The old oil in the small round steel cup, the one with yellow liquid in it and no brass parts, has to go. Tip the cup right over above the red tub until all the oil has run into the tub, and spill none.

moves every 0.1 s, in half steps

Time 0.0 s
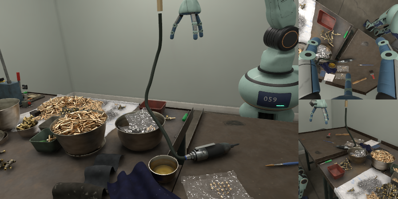C521 R545511486500600500592500462142t500418647i571541647m429541647e630435497

Rt500501500i499500500m501500500
R501502497t500512500i490494500m510494500
R500504494
R502506487498500501500t500511499i491495499m509495499
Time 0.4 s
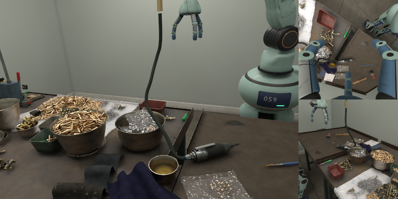C521 R545512485500600500592500462126t500429647i561535647m439535647e630435496

R504510480499500503500t500507499i491495499m509495499
R505516471499500503500t500506500i490495500m510495500
R506520465497502503500t500505500i490494500m510494500
R508526458495502506500t500506500i489494500m511494500
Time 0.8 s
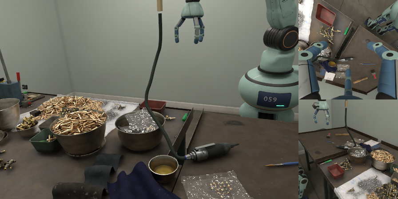C521 R546516478498600498592501461104t500437647i551529647m449529647e631435495

R510528453495502506500t500507500i490494500m510494500
R510530446495502506500t500508500i490494500m510494500
R507532443495500506500t500508500i490494500m510494500
R506534439495500506500t500508500i490494500m510494500
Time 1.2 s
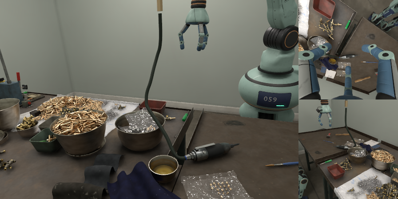C521 R548523466493600495592504460080t500446646i539522647m461522647e632435492

R506536439495502506500t500509500i490494500m510494500
R506534439495502506500t500510500i490494500m510494500
R503532438494502506500t500512500i496497500m504497500
R502534441494502506500t500512500i496497500m505497500
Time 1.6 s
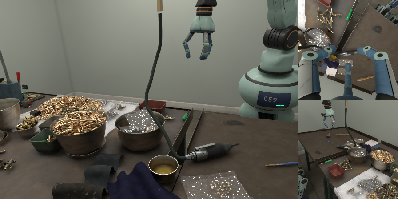C521 R549530452489599492591507458057t500459647i530517647m470517647e631436488

R502534441494502506500t500512500i497498500
R500534439494500506500t500503499i493497498m506497498
R497534438495500506500t500514496i479488492m521488492
R493536439495502506500t500505499i494497498m506497498
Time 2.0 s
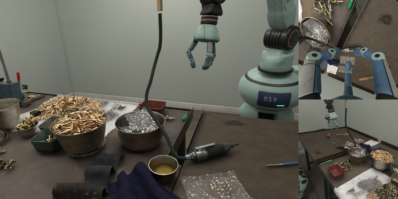C521 R549538439485598489590509457030t500471645i517510643m482510643e628439483

R489538440494502506500t500516495i484491493m516491493
R488536441494502506500t500497502i511506504m489506504
R488532441494502506500
R488530441494502506500
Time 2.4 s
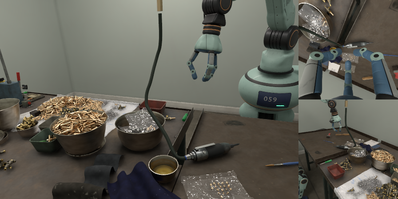C521 R547545427481597486589511456033t500473645i520512645m480512645e624444477

R486534442495502506500
R484536442496500508500
R480538443494500508500
R481540445494502506500
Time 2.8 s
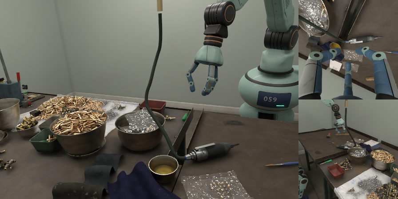C521 R543554412476595482588514454044t500470646i526515646m474515646e619450470

R479540446494502506500
R476540445494502506500
R477542447494502506500
R478544450494500506500
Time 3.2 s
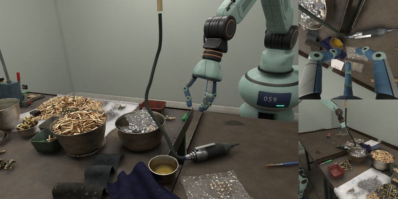C521 R538563400472594479587515453044t500470646i526515646m474515646e614459462

R477546453496502508500
R473546454496502508500
R473546454494500506500
R472546458494502506500
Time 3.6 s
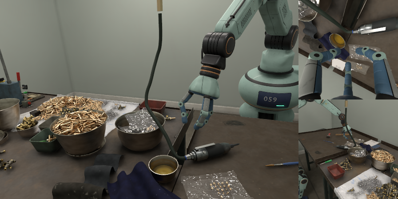C521 R532573390468592476586517451044t500470646i526515646m474515646e609470455

R473550460494502506500
R473548460495500506500
R476546464
R480540471499500503500
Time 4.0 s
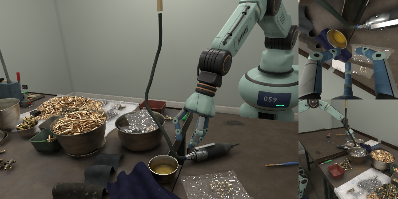C521 R526584381465590474585519451044t500470646i526515646m474515646e604484450

R481536474
R483530480
R486524483
R492518488
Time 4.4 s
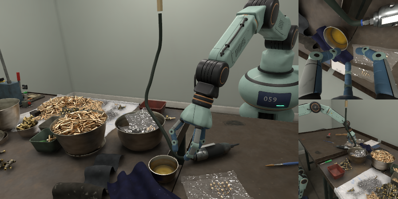C521 R523590377465590474585519450044t500470646i526515646m474515646e602494447

R495512491
R496506495
hold
hold
hold
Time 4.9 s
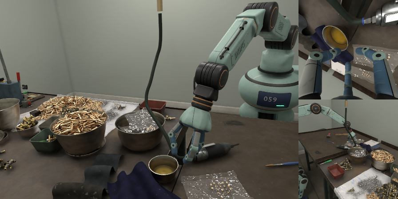C521 R522591376464590474585519450044t500470646i526515646m474515646e601497446

R498502501
R497504499
R497506499503500501500
R497510499505498503500
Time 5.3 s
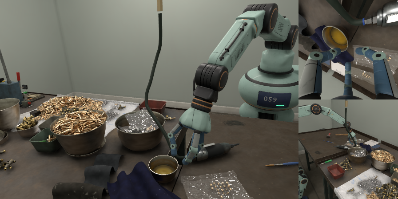C521 R522592376464590475585520451044t500470646i526515646m474515646e601498446

R497514497506496505500
R494514495506498505500
R494516495508498504500
R494516495508496504500
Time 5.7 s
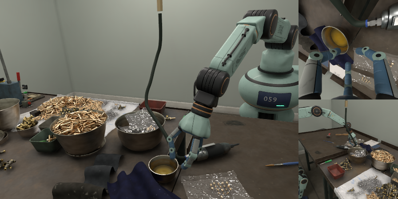C521 R521596375462590479585525454044t500470646i526515646m474515646e601503445

R494518495508496504500
R494518495508496504500
R492520496
R492518496
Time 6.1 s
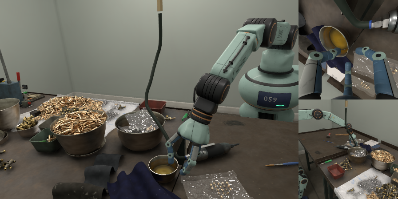C521 R519600374461590482586529457044t500470646i526515646m474515646e601510443

R492516496
R492514496501500502500
R493514498
R495512497
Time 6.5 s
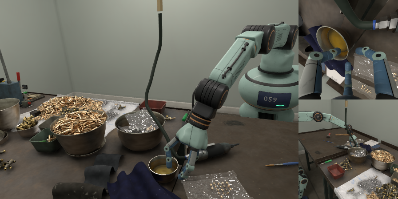C521 R518603374460590482585529457044t500470646i526515646m474515646e600516443

R497508499
R499504498
hold
hold
R498500501
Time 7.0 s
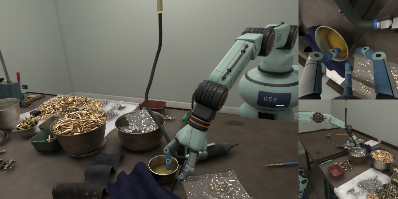C521 R518604373460590482585529457044t500470646i526515646m474515646e600518443

hold
hold
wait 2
R500502500t500504500i495498500m505498500
R500506500i492496500m508496500
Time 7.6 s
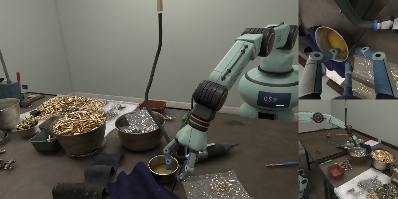C521 R517604373460590482585529457040t500472646i524514646m476514646e600518443

Rt500504500i496498500m504498500
Rt500504500i496498500m504498500
Rt500504500i497498500m503498500
Rt500504500
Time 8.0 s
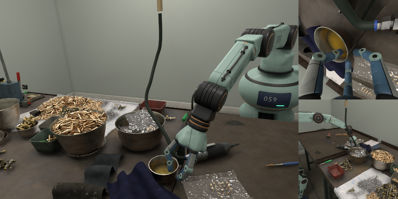C521 R517604373460590482585529457029t500477646i519511646m481511646e600519443

Rt500503499i495497498m505497498
Rt500513494i483490491m517490491
Rt500505498i493496497m507496497
Rt500510496i487492493m513492493
